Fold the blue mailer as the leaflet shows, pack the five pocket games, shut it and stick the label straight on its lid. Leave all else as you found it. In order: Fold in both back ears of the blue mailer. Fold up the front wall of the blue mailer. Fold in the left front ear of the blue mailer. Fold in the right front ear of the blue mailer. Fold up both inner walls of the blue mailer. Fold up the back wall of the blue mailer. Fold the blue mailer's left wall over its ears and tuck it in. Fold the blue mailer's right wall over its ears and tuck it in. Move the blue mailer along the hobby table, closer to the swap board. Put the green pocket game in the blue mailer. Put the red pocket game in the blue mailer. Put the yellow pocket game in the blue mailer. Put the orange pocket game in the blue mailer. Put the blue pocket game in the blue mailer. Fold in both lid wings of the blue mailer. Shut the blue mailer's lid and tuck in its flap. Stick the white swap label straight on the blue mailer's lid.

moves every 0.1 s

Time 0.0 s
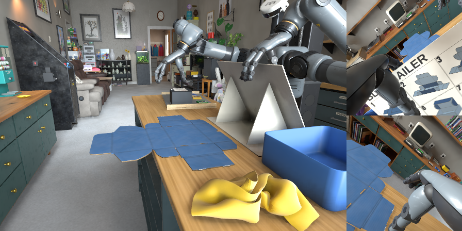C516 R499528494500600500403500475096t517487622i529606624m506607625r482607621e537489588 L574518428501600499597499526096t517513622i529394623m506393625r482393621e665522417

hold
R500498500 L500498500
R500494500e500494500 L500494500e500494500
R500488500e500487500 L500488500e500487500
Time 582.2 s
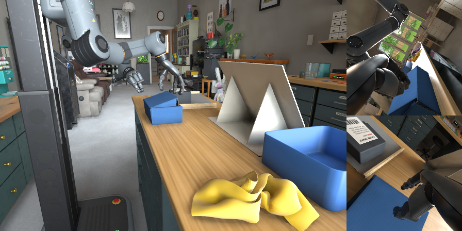C516 R495540505477597494594523525061t522519624i527586628m506607625r482607621e440496422 L459543519554575461485554583000t516454621i524448625m506453623r486457557e356481580

Lt506470482m500513491
Lt506471483
Lt506470482
Lm500514491
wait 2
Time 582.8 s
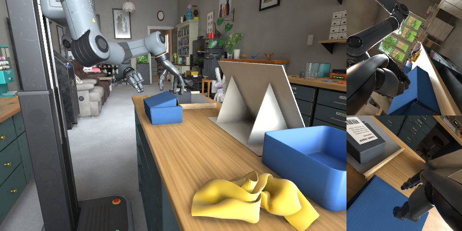C516 R495540505477597494594523525061t522519624i527586628m506607625r482607621e440496422 L459543519554575461485554583000t516454621i524448625m506453623r486457557e356481580

R504487489501496499500t495477500i501513496m500490500r501493500 L502497504499501502500t505475487i499516493m500509494r500500501
R508476479503492498500t495472499i502516496m500496500r500496500 L504494508497502504500t501503501i501491502m500485503r500501504
R509482479505489498500t496472498i502518496m500502500r500502500 L505494510497502505500t499538505i503463503m500460506r500500506
R508493485506486497500 L505494510497502505500t498556501i505448498m500448503r500502508
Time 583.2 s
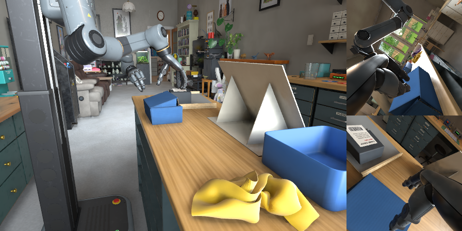C516 R498533498481598497590519539095t517491623i528600625m506605625r482605621e440494414 L460541522548577457483556581029t516472626i526426629m506428628r487458561e358481582

R508500489507485497500 L506494510497502505500t500552498m500460500r500502506
R508502490507484497500 L506494509497502504500i502478495m500475496
R507502491507484496500 L506495509497503504500
R507503491507485496500 L506495508497503505500t501504499r500500501
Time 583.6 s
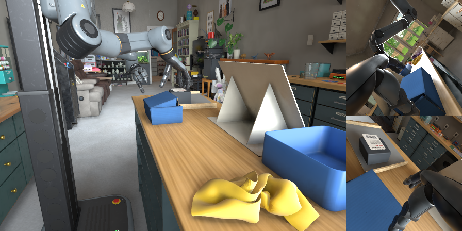C516 R501534494486599502580510559096t517487622i529604624m506607625r482607621e439489404 L462539525542577453483558580096t516511622i529394623m506395625r487460566e362481585

R507504491507485496500 L507496507498502505500
R507504491507484497500 L508497506498502505500
R507504491507484497500 L510498506497503505500
R508504492508485496500 L511499505497503505500
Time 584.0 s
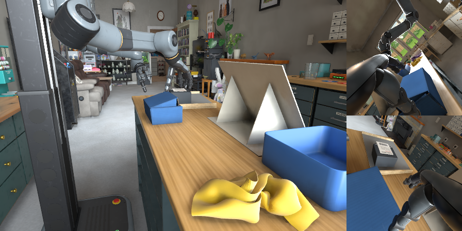C516 R505536491490599509564500577096t517487622i529604624m506607625r482607621e442482395 L465538528534578448481560578096t517513622i529394623m506393625r487460567e368482588

R507504492508485497500 L513500504497503505500
R506504491507485497500 L513502503498503505500
R505505492508485497500 L514502502498503505500
R505505492508485497500 L515503501498503504500
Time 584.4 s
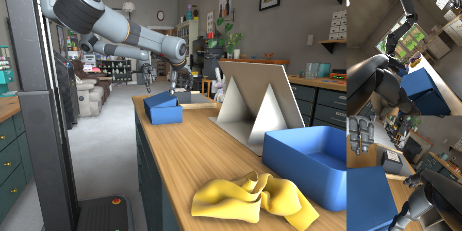C516 R508538487492598520542485590096t517487622i529604624m506607625r482607621e448474389 L472539529525579443480561576096t517513622i529394623m506393625r487460567e376484589

R505506492508485498500 L517504500498503504500
R504506492508485498500 L518505499498503505500
R503506493509485498500 L517505499498503505500
R502506494509485499500 L517505499498503505500
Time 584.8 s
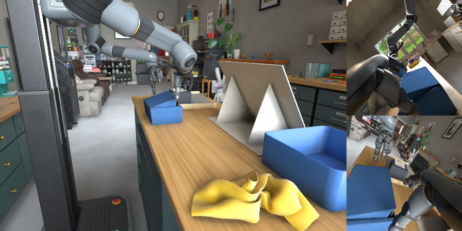C516 R510540484490595530520472594096t517487622i529604624m506607625r482607621e454469388 L479541529516578440479562575096t517513622i529394623m506393625r487460567e387486588

R499506495510485500500 L517506499498503505500
R498506495511485500500 L517507498499503504500
R498507495511485500500 L516508497499502504500
R498508496511486501500 L516508496499502504500
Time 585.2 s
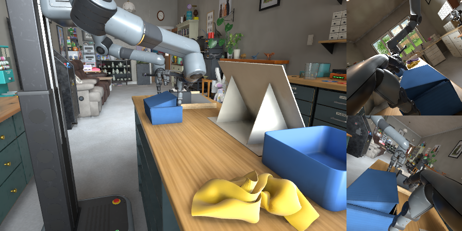C516 R509543482482589542499457590096t517487622i529604624m506607625r482607621e455474394 L486544528508577437478563575096t517513622i529394623m506393625r487460567e399488585

R497510498511486501500 L515509495499502504500
R497511500511487501500 L513510494499501504500
R495515503512488502500 L513511494499501503500
R495516506513490502500 L511510494499501503500
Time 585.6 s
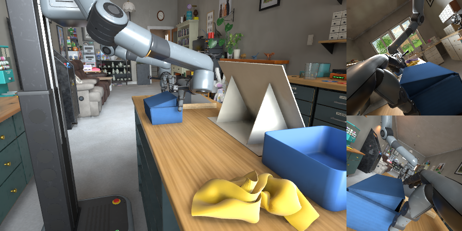C516 R506548483471579554484441579096t517487622i529604624m506607625r482607621e459480405 L492549525503576435477563574096t517513622i529394623m506393625r487460567e409489581

R496511505508494501500 L507506496
hold
R499500500
hold
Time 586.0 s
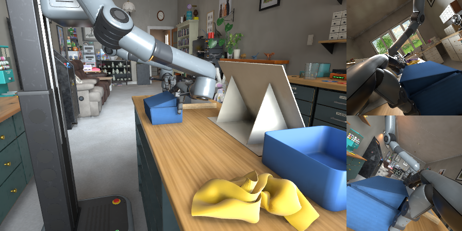C516 R506550484469576556482437575096t517487622i529604624m506607625r482607621e461482411 L493550524502576435476563574096t517513622i529394623m506393625r487460567e412489579

hold
hold
L501501501
hold
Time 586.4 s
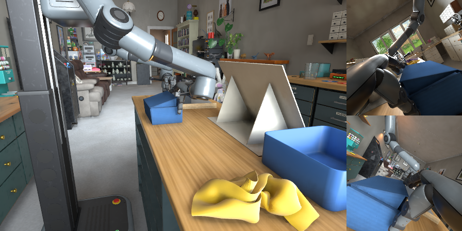C516 R506550484469577556482437576096t517487622i529604624m506607625r482607621e461482411 L493550525502576435476563574096t517513622i529394623m506393625r487460567e412489579

hold
hold
R498500504 L500500496e501499502
R497500508e502499501 L501500493
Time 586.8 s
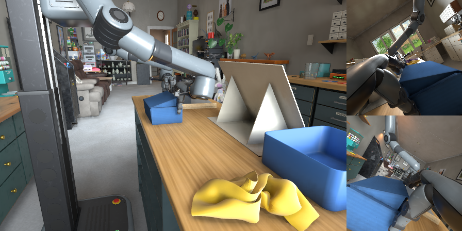C516 R505550485469577556482437576096t517487622i529604624m506607625r482607621e461482411 L493550524502576435476563574096t517513622i529394623m506393625r487460567e413488579

R497500508e502499501 L501500493
R499500506 L501500494
R499500505 L501500495
R499499504 L501500496
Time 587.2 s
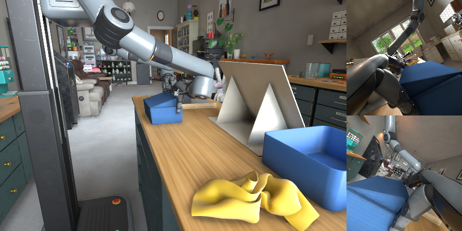C516 R505550487469577556482438576096t517485621i529604624m506607625r482607621e461482412 L493550521502577436476563574096t517515621i529394623m506393625r487460567e413488579

hold
R499500502 Lt500497501
Rt500504502 Lt500496501
Rt500505502
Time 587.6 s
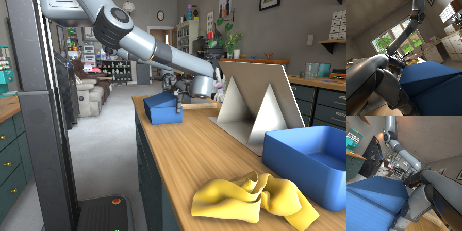C516 R505550488469577556482438576096t517484621i529604624m506607625r482607621e461482411 L494550521502577436476563574096t517516621i529394623m506393625r487460567e413488579

Rt500506502 Lt500495502
Rt500507502
Rt500507502 Lt500494502
Rt500508502
